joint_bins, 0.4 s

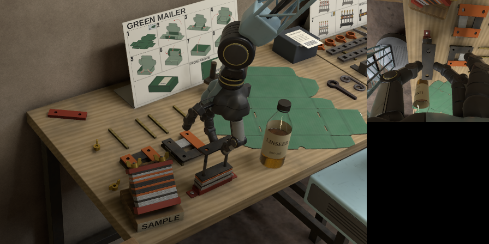R joints -35 13 5 133 -5 33 43, 415 286 144, 4 0 -100, 100 2 4, 23, tips 0 -25 175, 30 95 176, 0 22 178, -30 99 175. Torso joints 511. Base. Camera -395 1070 1030, 62 -51 -60, -58 -81 8

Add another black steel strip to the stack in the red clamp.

128 128 128 129 128 127 128 14 128 128 128 128 128 128 128 128 128 128 128 128 128 128 128 128
